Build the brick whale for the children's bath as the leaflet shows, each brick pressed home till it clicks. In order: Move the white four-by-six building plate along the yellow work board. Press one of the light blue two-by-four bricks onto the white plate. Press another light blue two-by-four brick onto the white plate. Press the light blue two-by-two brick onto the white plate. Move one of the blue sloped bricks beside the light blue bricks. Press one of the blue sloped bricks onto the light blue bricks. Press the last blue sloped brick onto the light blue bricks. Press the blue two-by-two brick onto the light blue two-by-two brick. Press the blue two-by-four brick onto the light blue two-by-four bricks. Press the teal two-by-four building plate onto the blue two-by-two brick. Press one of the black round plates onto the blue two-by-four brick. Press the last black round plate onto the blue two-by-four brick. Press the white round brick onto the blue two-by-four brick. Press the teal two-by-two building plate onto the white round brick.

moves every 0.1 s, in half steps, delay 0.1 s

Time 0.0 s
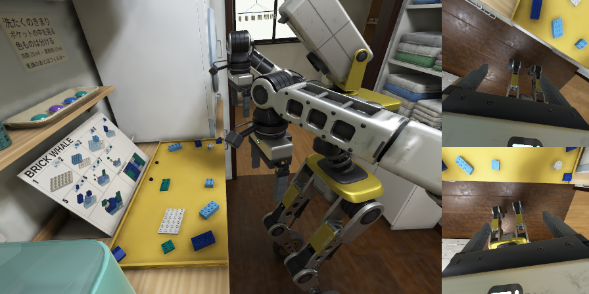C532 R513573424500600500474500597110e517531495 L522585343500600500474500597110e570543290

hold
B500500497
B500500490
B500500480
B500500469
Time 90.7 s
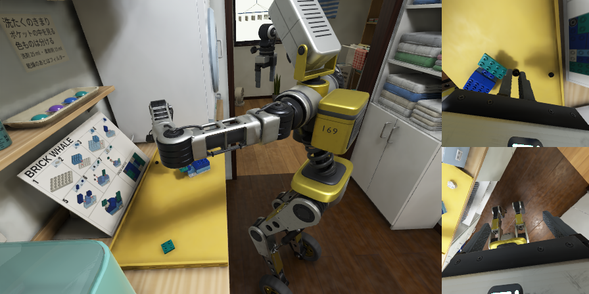C532 R548573500500600500567500575110e610531536 L444623426499600500414500552015e469567358

L601500548500468500500
L595500545500470500500
L573502534500478497500
L547504520500486497500
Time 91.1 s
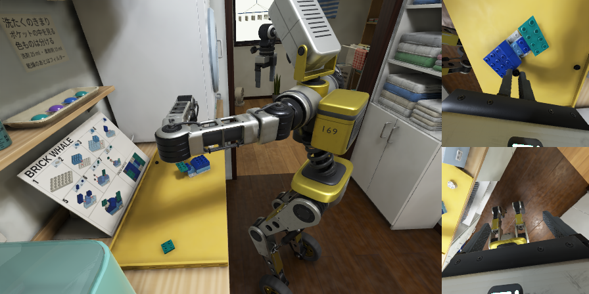C532 R548573500500600500567500575110e610531536 L465623435499600500405499531015e466567363

L521508510
L506512503
L500510500
Le501492499
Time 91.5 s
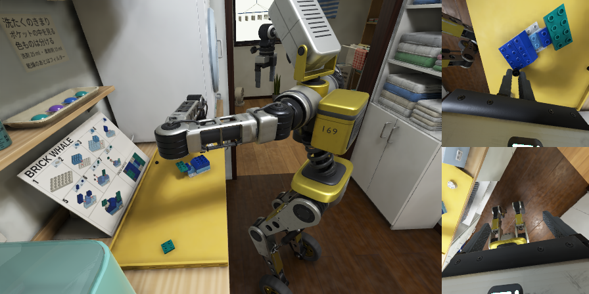C532 R548573500500600500567500575110e610531536 L472624438500600500403500525015e465567367

L500502500
hold
hold
hold
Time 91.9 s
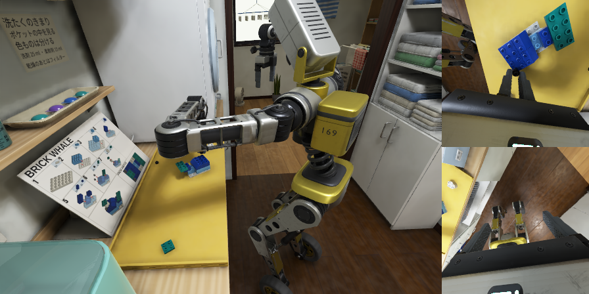C532 R548573500500600500567500575110e610532536 L472625438500600500403500526015e465566367

hold
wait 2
L500510500
L500518500
L500518500
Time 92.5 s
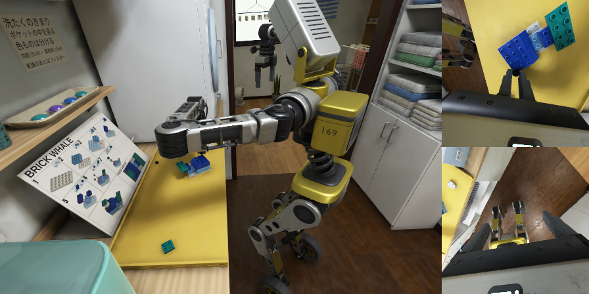C532 R548573500500600500567500575110e610532536 L472626438501600500403501526015e465567367

L500512500
L500512500
L500516500
L500514500
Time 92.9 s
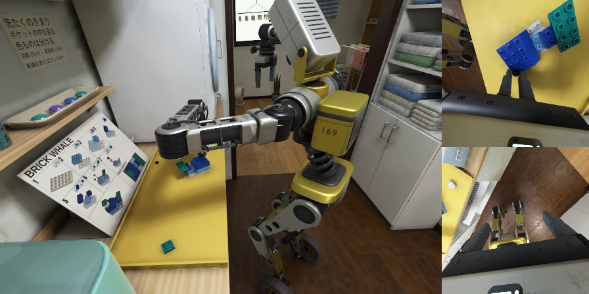C532 R548573500500600500567500575110e610532536 L472629438500600500403500525015e465568367

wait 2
L500506500
L500502500500500500510
L500500500500500500509
hold
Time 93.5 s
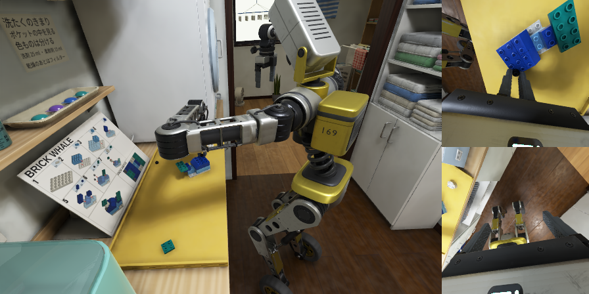C532 R548573500500600500567500575110e610532536 L472629438500600500403500525023e465568367

hold
L500496500
L500484500
L497472500500502500500
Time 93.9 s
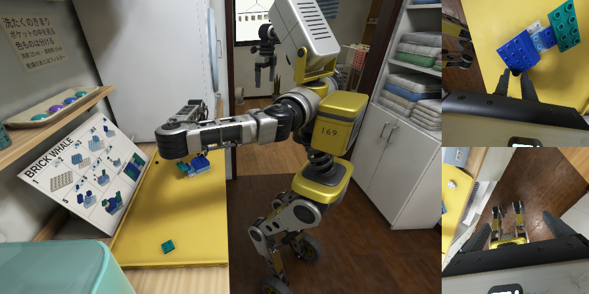C532 R548573500500600500567500575110e610532536 L472628438500600500403500525024e465568367

L484474502500508500500
L466482503500518500503
L436492505500536500500
L408498509500552500500
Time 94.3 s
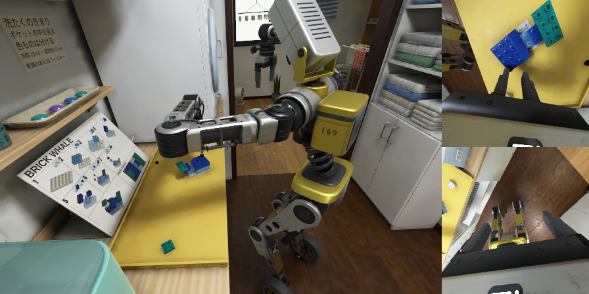C532 R548573500500600500567500575110e610532536 L467623439500600500406500535027e465566367

L395500510500558500500
L394500509500560500500
L394502509500562500500
L393502510501562501503
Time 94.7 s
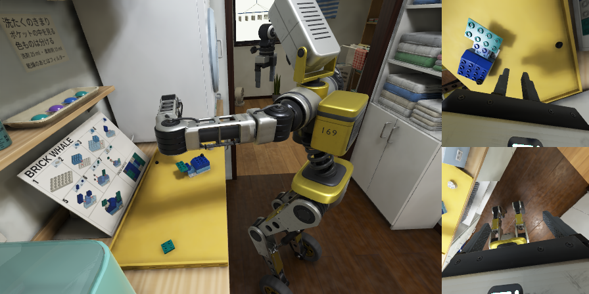C532 R548573500500600500567500575110e610532536 L445623441501600500429501571027e464567371

L394508512501560501500e491498550
L398516510500558503500
L422530508500544503500
L452538504499528501500
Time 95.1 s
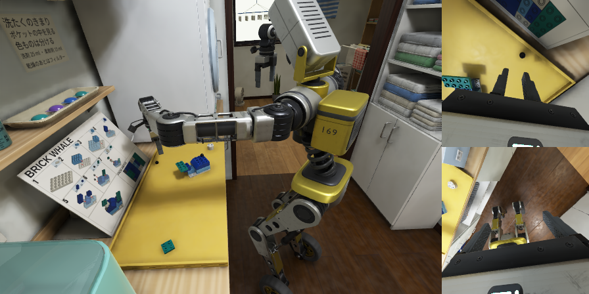C532 R548573501500600500567500575110e610531536 L423625443501600500465500594030e462567381

L476532502
L493520502501504501500
L500510500
L500504500
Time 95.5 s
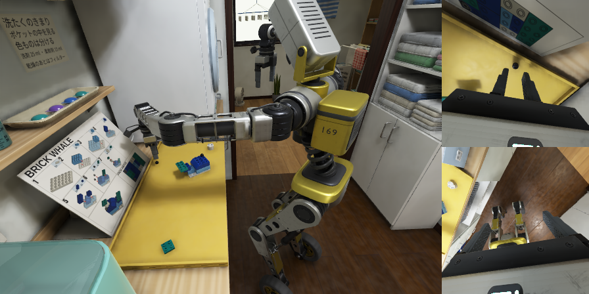C532 R548573501500600500567500575110e610531536 L419631444500600500474500596030e462570387

L500502500
L500502500
hold
hold
L501516499
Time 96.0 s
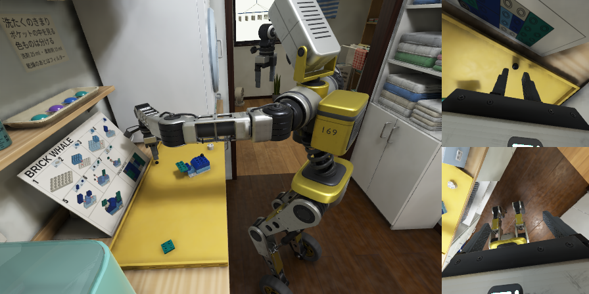C532 R548573500500600500567500575110e610531536 L419632444500600500473500596030e462570386

L501532499
L501536499
L500530500
L500518500
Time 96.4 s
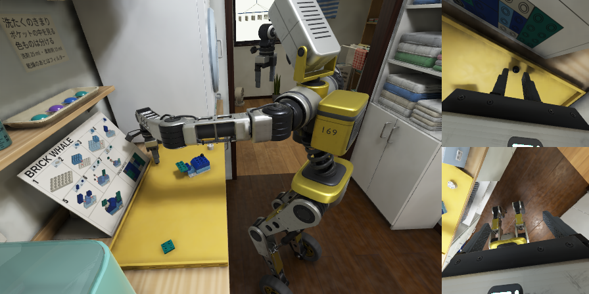C532 R548573500500600500567500575110e610531536 L419637443500600500473500596030e462573386

L500510500
hold
L500500500500500500470
hold
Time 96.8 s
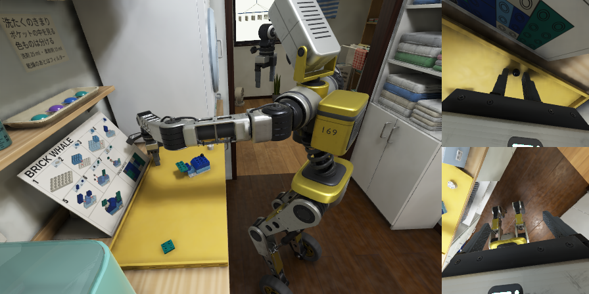C532 R548573500500600500567500575110e610531536 L419640443500600500473500596030e462574387

hold
hold
L500498500
L500486500
L503470500
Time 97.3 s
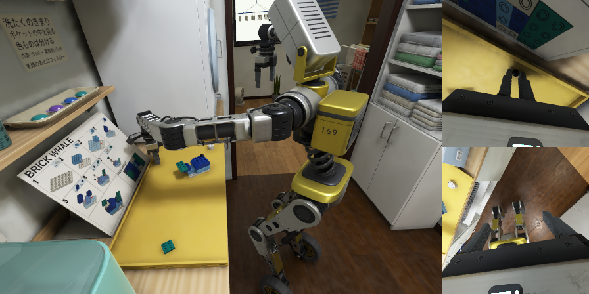C532 R548573500500600500567500575110e610531536 L419639443500600500473500596015e462574387

L517450497500504500500
L538438489500510500500
L572438480500518500500
L603448471499526499500
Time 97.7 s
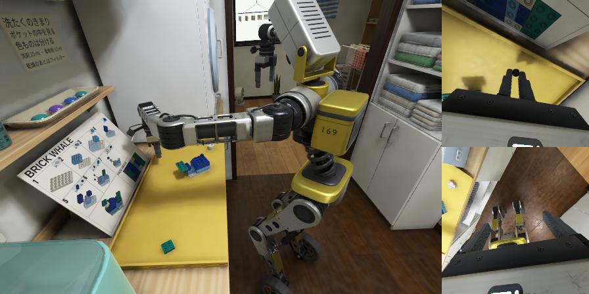C532 R548573501500600500567500575110e610531536 L424628442500600501478499598015e462570382

L618470467499530499500
L620490466499530499500e520494430
L620500466499530499500e520498439
L621502467500530497500e520498447
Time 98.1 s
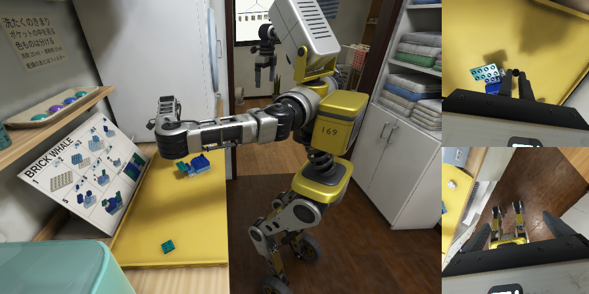C532 R548573500500600500567500575110e610531536 L449623435499600500500500600015e466567366

L621502467500530497500
L617500468500528497500
L589502475499522499500
L555504484499514499500
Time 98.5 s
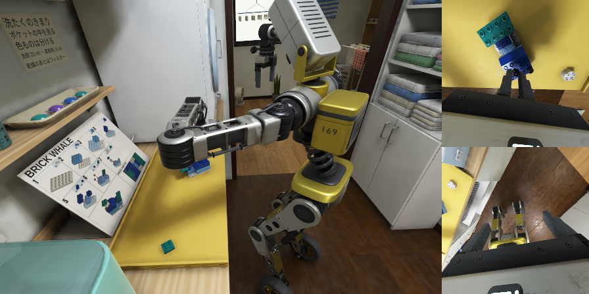C532 R548573500500600500567500575110e610531536 L474622428499600500521500598015e470567356

L525510494
L507512498
L501510501
L500506500
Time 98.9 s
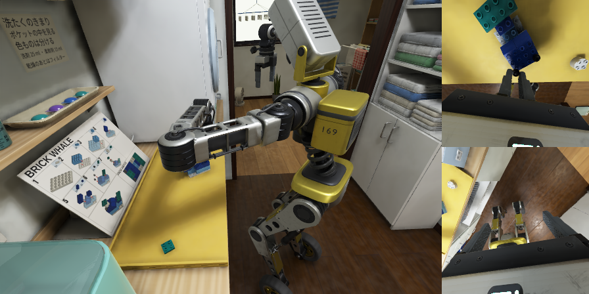C532 R548573500500600500567500575110e610531536 L479624426500600500525500597015e470568355

hold
hold
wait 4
L500504503
L500510503
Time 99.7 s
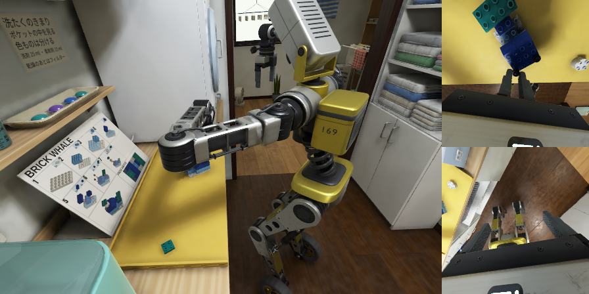C532 R548573500500600500567500575110e610531536 L479625426500600500525500597015e470568355

L499512501
L500512500
L500510500
L500510500
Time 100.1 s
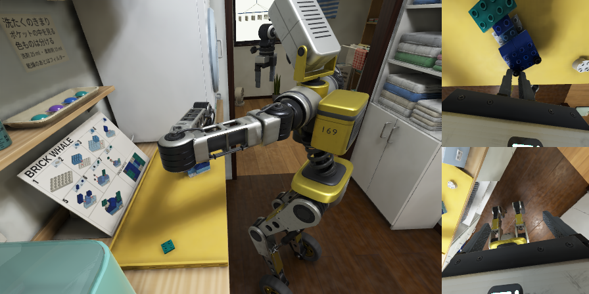C532 R548573500500600500567500575110e610531536 L479627426500600500525500597015e470569355

L500512500
L500516500
hold
L500512500
